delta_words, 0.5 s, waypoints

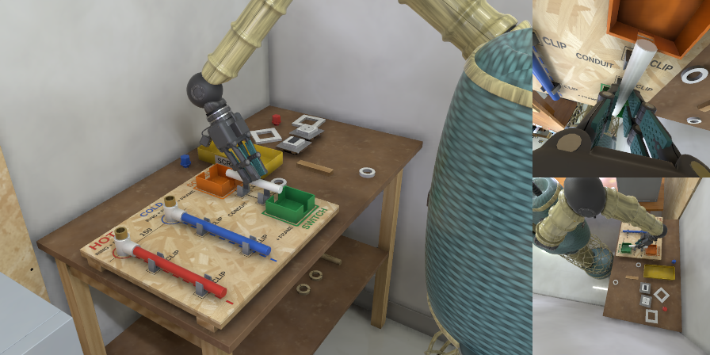R -51 628 1110, 47 82 -33, 56 0 83, 18. Base. Camera 739, -2 50 87, 100 3 0

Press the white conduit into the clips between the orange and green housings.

R left 1 down 13 away 2 tipaway 0 close 18 B500500500
